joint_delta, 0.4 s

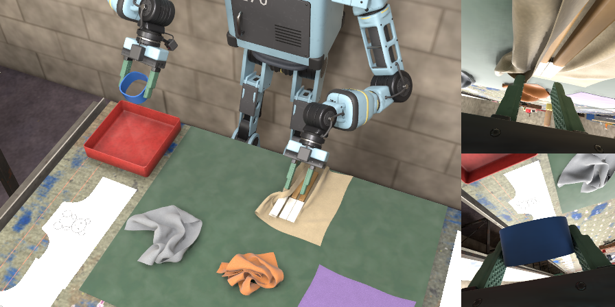R joints 100 37 -83 103 56 -84 -108, 571 -172 1149, 63 -6 -77, 10 99 1, 73. L joints 20 30 -22 110 9 -64 -149, 520 274 903, 76 0 -65, 1 100 0, 35. Torso joints 513. Base. Camera 1444 575 2158, -58 -31 -75, -44 90 -3

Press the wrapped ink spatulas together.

R500500500500500500500495 L498494494493490507504490 B500500500
